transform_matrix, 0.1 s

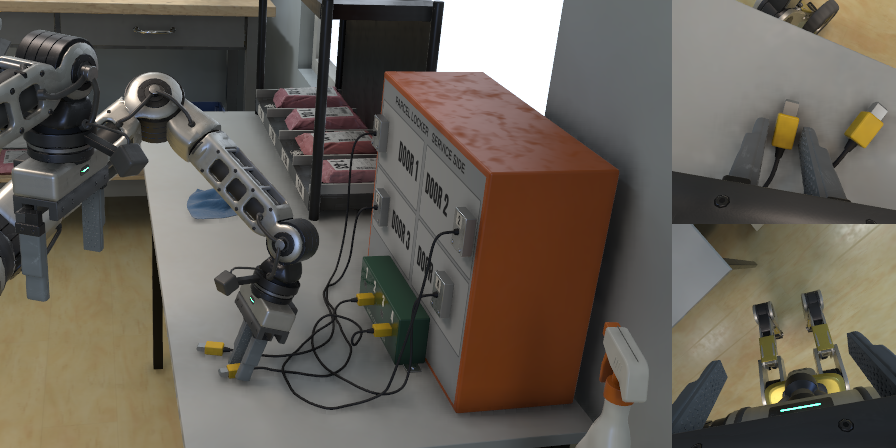R 279 -9 330, 0 0 -100, 0 -100 0, 110. L 365 334 16, -28 -19 -94, -57 82 0, 29. Base. Camera 720 -813 782, -18 90 -40, 97 22 7
right matrix: 1.000 0.000 0.000 0.279 0.000 -1.000 0.001 -0.009 0.000 -0.001 -1.000 0.330; gripper: 0.110
left matrix: -0.774 -0.567 -0.282 0.365 -0.534 0.824 -0.190 0.334 0.341 0.004 -0.940 0.016; gripper: 0.029
base: 0.000 0.000 0.000

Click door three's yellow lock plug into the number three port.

left matrix: -0.773 -0.567 -0.283 0.365 -0.534 0.824 -0.191 0.333 0.341 0.004 -0.940 0.016; gripper: 0.000
